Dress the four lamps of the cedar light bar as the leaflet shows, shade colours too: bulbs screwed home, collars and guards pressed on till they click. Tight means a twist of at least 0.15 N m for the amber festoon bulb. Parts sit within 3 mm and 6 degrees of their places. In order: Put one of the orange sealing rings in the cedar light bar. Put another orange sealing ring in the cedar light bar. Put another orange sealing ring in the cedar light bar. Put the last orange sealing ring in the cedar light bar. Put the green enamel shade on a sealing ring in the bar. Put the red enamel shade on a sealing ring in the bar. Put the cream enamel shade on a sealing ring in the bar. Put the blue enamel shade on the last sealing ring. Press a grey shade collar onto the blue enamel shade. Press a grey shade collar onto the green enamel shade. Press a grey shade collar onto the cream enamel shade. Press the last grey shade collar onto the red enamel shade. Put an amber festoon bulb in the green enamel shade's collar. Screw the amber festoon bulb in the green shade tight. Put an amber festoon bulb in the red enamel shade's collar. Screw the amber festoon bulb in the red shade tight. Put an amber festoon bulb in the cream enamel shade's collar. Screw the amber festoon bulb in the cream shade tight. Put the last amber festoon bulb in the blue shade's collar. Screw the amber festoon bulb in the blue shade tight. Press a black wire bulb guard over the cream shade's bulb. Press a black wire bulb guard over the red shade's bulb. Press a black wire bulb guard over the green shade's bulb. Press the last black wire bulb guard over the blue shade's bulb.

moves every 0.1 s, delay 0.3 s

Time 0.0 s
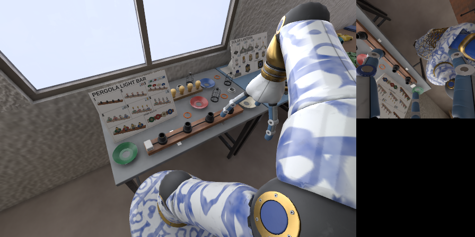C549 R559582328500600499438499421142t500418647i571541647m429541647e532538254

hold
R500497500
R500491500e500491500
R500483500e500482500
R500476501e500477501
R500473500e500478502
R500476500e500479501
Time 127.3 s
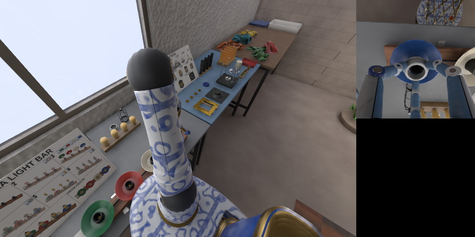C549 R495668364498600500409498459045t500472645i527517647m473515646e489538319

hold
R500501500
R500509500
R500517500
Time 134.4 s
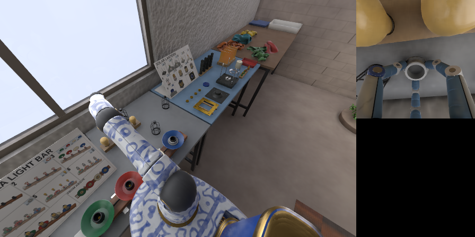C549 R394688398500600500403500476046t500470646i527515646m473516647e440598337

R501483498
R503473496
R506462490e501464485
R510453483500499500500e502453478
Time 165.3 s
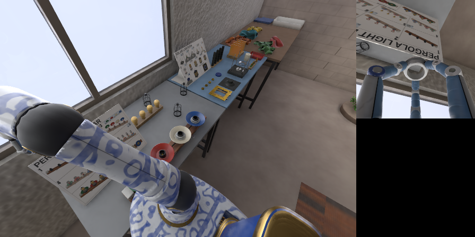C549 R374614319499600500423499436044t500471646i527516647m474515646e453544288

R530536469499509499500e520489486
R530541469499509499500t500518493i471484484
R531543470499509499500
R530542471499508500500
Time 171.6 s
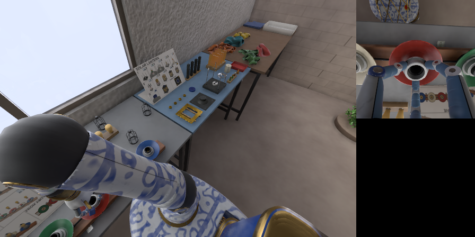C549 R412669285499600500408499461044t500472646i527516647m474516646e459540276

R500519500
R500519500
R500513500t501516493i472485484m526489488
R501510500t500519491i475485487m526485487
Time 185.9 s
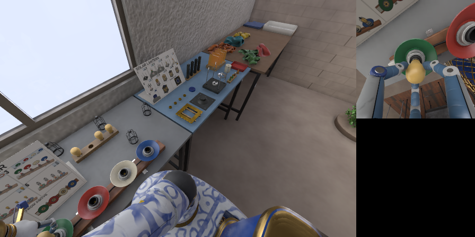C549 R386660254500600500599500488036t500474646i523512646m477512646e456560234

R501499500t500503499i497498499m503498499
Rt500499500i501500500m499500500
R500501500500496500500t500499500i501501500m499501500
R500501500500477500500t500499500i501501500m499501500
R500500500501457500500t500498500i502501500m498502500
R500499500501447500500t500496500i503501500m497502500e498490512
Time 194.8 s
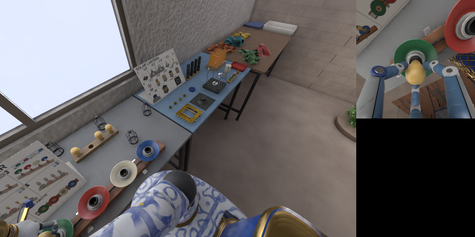C549 R386661254500600500597500476035t500474646i522513646m477513646e456562232

Rt500499500
R500499500500497500500t500499500i501501500m498501500
R500500500500478500500t500498500i501501500m498501500
R500500500500458500500t500496500i503502500m496502500
R500500501501449500500i503502499
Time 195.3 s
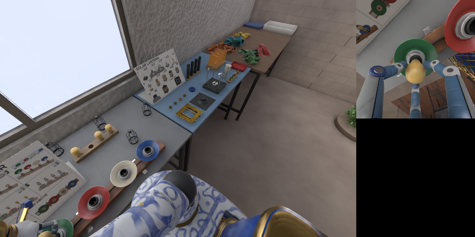C549 R386661254500600500597500477040t500472646i524513647m476513647e456562232

R500500501501448500500t500498500i502501499
R500499500501447500500t500499500i502501500m499501500
R500499500500447500500m499501500e498491514
R501500500500447500500t500499500
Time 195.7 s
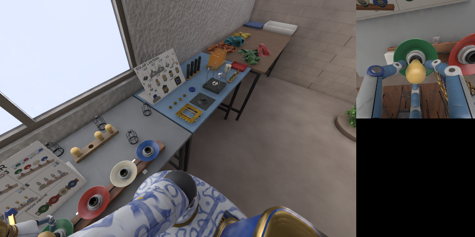C549 R386661254500600500589500545047t500468646i527515646m472515647e455557238

R500500501501448500500i501501500
R500499501501448500500m500501500
R500499500501447500500
R500500500500447499500
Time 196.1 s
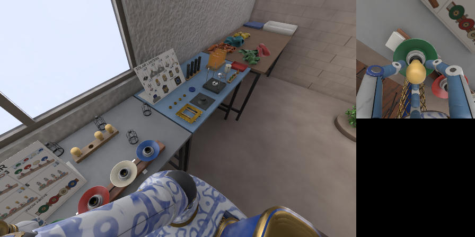C549 R386661254500600500531500595049t500467646i528516646m472516647e454554245

R500499500500447499500
R500500501501447500500
R500500500501448500500e498496512
R500499500500448500500
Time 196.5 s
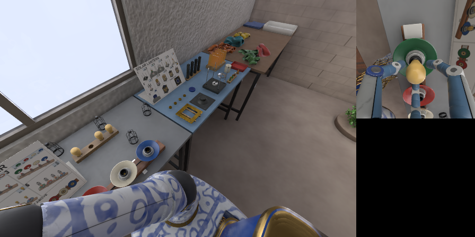C549 R386661254500600500454500589050t500467646i529517646m472517647e453551252

R500499500500447499500
R500500501501447499500
R500500501501448500500
R500500500500448500500
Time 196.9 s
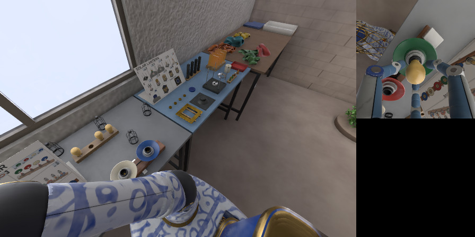C549 R386661254500600500405500530050t500467646i529517646m472517647e451549258

R500500500500447500500e497499512
R500500500501447500500
R500499500501448500500
R500499500501448500500
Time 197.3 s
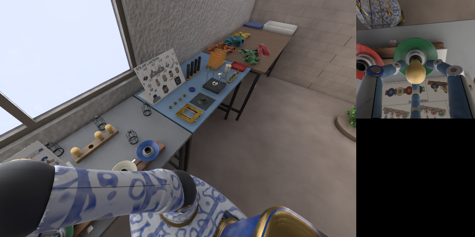C549 R386661254500600500411500454050t500467646i529517646m472517647e450548264

R500500500501447499500
R500500500501447499500
R500500501500447500500
R500500501500447500500
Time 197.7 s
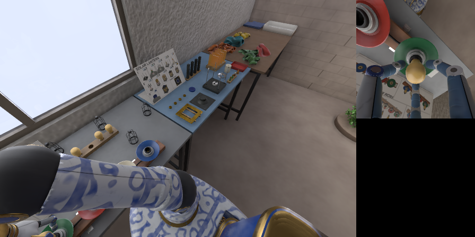C549 R386661254500600500470500405050t500467646i529517646m472517647e449548270

R500500500501448500500e497501511
R500500500501448500500
R501500500501447500500
R501500500500447500500
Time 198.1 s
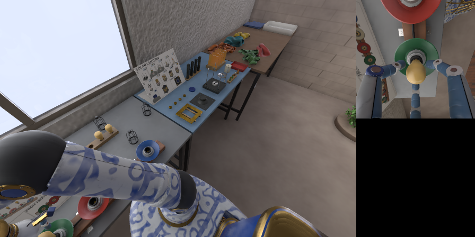C549 R386661254500600500547500412050t500467646i529517646m472517647e447549276

R500500500500451500500
R500499500500470500500
R500500500500489500500
hold
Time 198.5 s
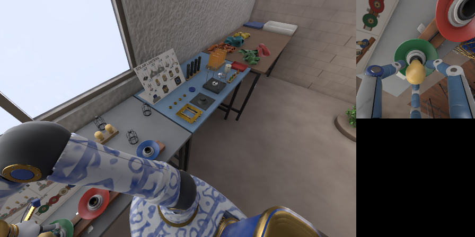C549 R386661254500600500595500469050t500467646i529517646m472517647e445550283

R500500500
Rt500502500i498499500m502498500
Rt500508500i493496500m504497500
Rt500505500i491495500m504497500
Rt500505500i496498500m504498500
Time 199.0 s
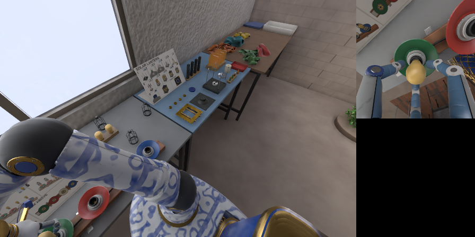C549 R386661254500600500598500479050t500467646i529517646m472517647e445550283

Rt500504500i501500500m505498500
Rt500502500i499499500m502499500
Rt500504499i493496498m505497498
Rt500507497i487493495m509494496
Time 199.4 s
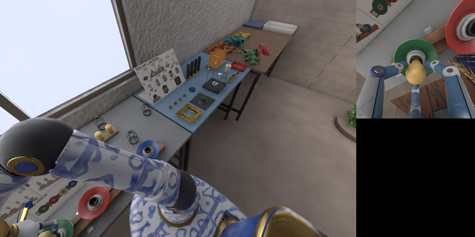C549 R386661254500600500598500478038t500474647i524514647m476514647e445550283

R500500500500504500500t500508497i487493495m510494495
R500500500500523500500
R500499500500544500500
R500499500499553500500t500507497m510494496e505497482
R500499500499555500500t500509496i486493494m512493495
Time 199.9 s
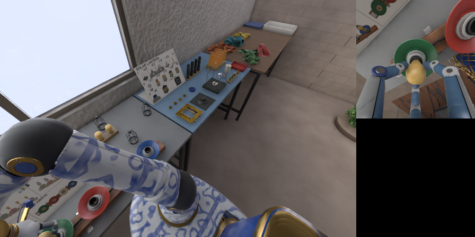C549 R386661254500600500594500465036t500475646i522513646m477513646e445550282

R500499500499555500500t500510496i485492493m513492494
R500499500499555500500t500511496i484492493m514492494
R500499500500556500500
R500499500500556500500
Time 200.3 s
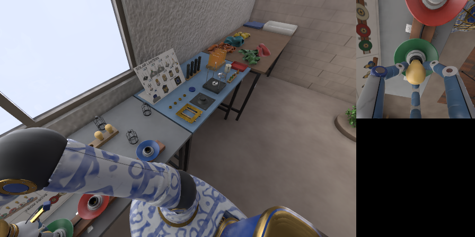C549 R386661254500600500540500408035t500475646i523513646m478513646e447548275

R500499500499555500500
R500499500499555501500
R500499500499555501500
R500499500499555500500e504501482
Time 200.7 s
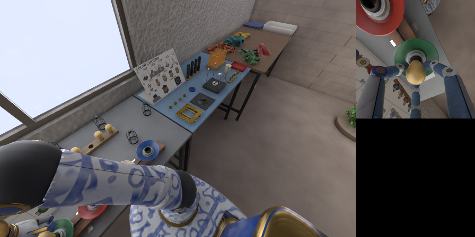C549 R386661254500600500459500409035t500475646i523512646m478513646e449548270

R499499500499555500500
R499499500500555500500
R500499500500556500500
R500499500499556501500
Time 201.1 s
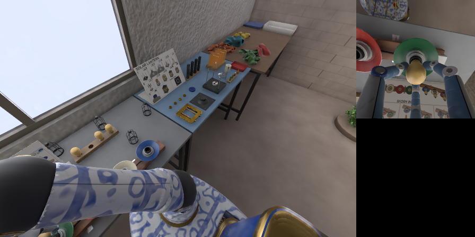C549 R387662254500600500405500468035t500475646i523512646m478513646e450549263

R500499500499555501500
R500499500500555500500
R500499500500555500500
R500499500500555501500e505505482
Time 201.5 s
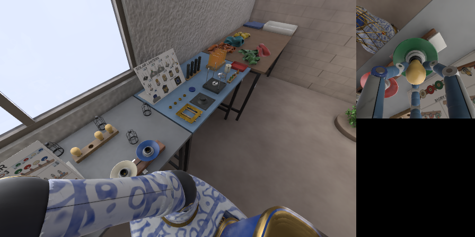C549 R386662254500600500412500548035t500475646i522512646m478513646e451550256

R500499500499555501500
R500499500499555501500
R500499501500555500500
R500499500500556500500
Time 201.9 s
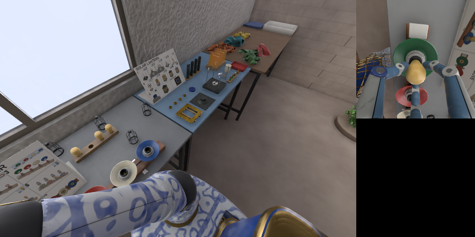C549 R386662254500600500476500597035t500475646i522512646m478513646e453552250

R500499500500556500500e504509480
R501499501500555501500
R501499500500555501500i483493493m513492494
R501499500500555500500t500509496i485496494m510492495
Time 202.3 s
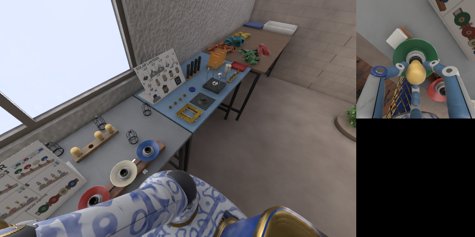C549 R386662254500600500555500583035t500475646i522512646m478513646e454555242

R501499500499555500500t500508497i485500495m507490496
R501499500499552500500t500509496i482501494m507487495
R501498500500533500500t501510496i480502494m507484495e502509488
R500498499500513500500t501512495i481500493m508485494
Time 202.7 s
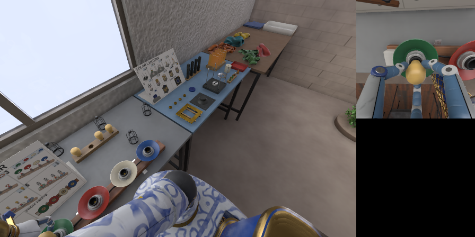C549 R386662254500600500599500517035t500475646i524508646m481517646e455559235

Rt501512495i482497493m508485494
R501499500500498500500t501512495m508484494
hold
R500499500500500500500
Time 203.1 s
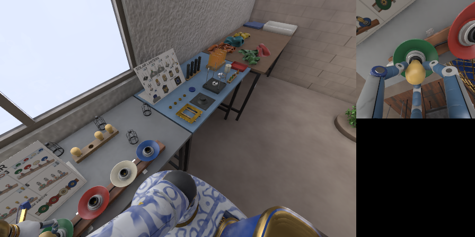C549 R386662254500600500599500487035t500474646i522512646m480516646e455562232

hold
Rt501512495i483497493m507484494
Rt500507498i491498497m506493498
R500498500t500501500i499500500m501499500
R500497500t500499500i501500500m499500500
Rt500498500i501501500m499500500
Rt500498499i501501499m498500499
